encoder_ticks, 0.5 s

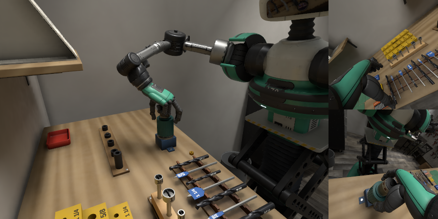R joints 117 45 -115 89 139 -93 -98, 429 -185 974, -8 -9 -99, -74 67 0, 68, tips 15 5 125, 24 88 126, 6 88 126, -10 40 61, -22 40 56. L joints 60 105 -26 133 94 -73 37, 392 324 1102, 0 0 -100, -100 0 0, 96, tips 15 12 123, 21 -106 124, 4 -106 125, -13 -107 122, -28 -104 102. Torso joints 236. Base. Camera 699 366 1247, -41 -84 -37, -90 45 -2
3380,2563,743,3061,3634,994,929,68,15,5,125,24,88,126,6,88,126,-10,40,61,-22,40,56,2728,3239,1754,3562,3113,1218,2473,96,15,12,123,21,-106,124,4,-106,125,-13,-107,122,-28,-104,102,236,0,0,2048

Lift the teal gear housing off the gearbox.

3497,2834,661,3332,3493,1406,1585,67,15,5,125,24,88,125,6,87,126,-10,40,65,-21,40,58,2723,3241,1755,3562,3113,1222,2473,96,15,12,123,21,-106,124,4,-106,125,-13,-107,122,-28,-104,102,237,0,0,2048
